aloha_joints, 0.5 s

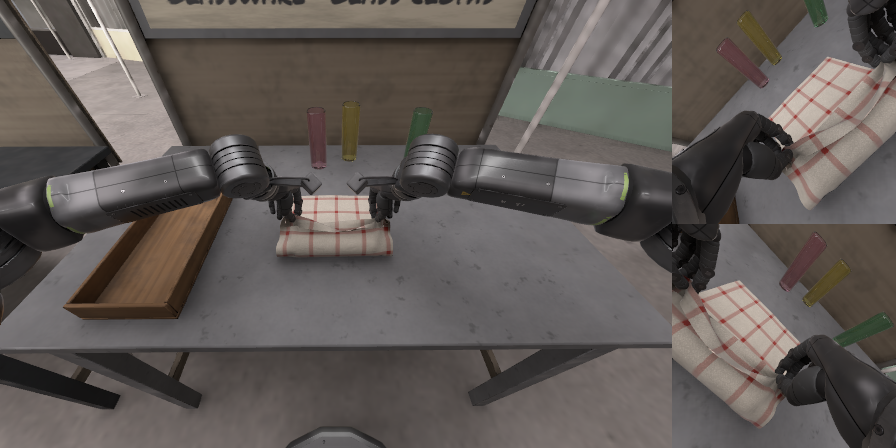R joints 106 37 -96 104 -116 68 -118, 567 -99 83, -1 0 -100, 98 21 -1, 0, tips 17 48 120, 22 58 126, 4 54 123, -13 52 121, -27 54 109. L joints 102 38 -90 104 61 -71 59, 567 104 82, -1 0 -100, -98 20 1, 0, tips 19 -49 121, 27 -58 126, 4 -51 124, -12 -49 122, -28 -51 109. Torso joints 187. Base. Head 0 36. Camera 160 0 472, 71 0 -71, 0 -100 0
[1.774, 0.658, -1.567, 1.813, 1.072, -1.237, 1.036, 0.00, 0.019, -0.049, 0.121, 0.027, -0.058, 0.126, 0.004, -0.051, 0.124, -0.012, -0.049, 0.122, -0.028, -0.051, 0.109, 1.855, 0.641, -1.671, 1.807, -2.032, 1.179, -2.066, 0.00, 0.017, 0.048, 0.120, 0.022, 0.058, 0.126, 0.004, 0.054, 0.123, -0.013, 0.052, 0.121, -0.027, 0.054, 0.109, 0.187, 0.000, 0.000, 0.000, 0.000, 0.628]

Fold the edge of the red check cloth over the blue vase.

[1.723, 0.601, -1.570, 1.647, 1.054, -1.160, 0.949, 0.00, 0.017, -0.049, 0.118, 0.021, -0.052, 0.122, 0.004, -0.058, 0.124, -0.013, -0.059, 0.123, -0.029, -0.061, 0.110, 1.804, 0.583, -1.681, 1.639, -2.043, 1.100, -2.151, 0.00, 0.017, 0.048, 0.119, 0.021, 0.054, 0.123, 0.004, 0.060, 0.124, -0.013, 0.060, 0.122, -0.028, 0.061, 0.110, 0.187, 0.000, 0.000, 0.000, -0.001, 0.628]
